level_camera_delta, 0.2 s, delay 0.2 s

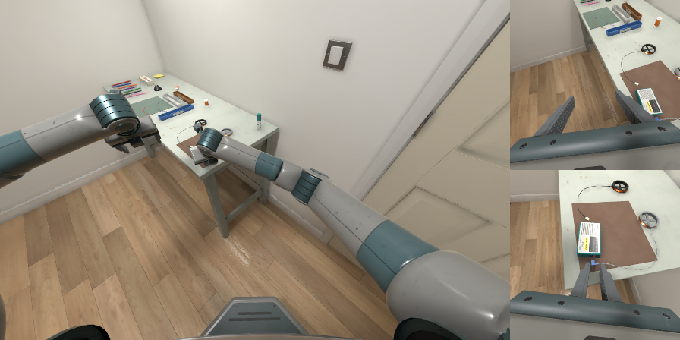R -209 532 564, -28 81 52, 88 0 47, 22. L -419 393 508, -37 76 54, 82 0 57, 99. Camera 552, 0 72 69, 100 0 0

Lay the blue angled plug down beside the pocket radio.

R510441482500500500538 L500500500500500500500
